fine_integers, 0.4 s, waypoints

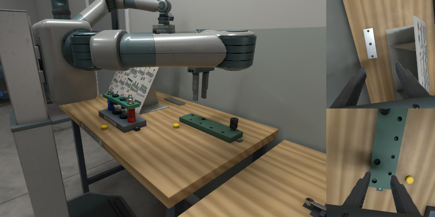R 541 -268 134, 0 -1 -100, -100 -6 0, 48. L 615 113 299, 0 0 -100, -100 1 0, 70. Base. Camera -136 -915 399, 55 77 -33, 81 -59 0
54140,-26810,13370,22858,-21468,38,4753,61545,11258,29946,-22112,22253,20,6988,0,0,0

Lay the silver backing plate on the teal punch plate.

54189,-26845,13324,22864,-21475,46,4753,66174,7011,13739,-22114,22243,-15,6988,-4,-2,2
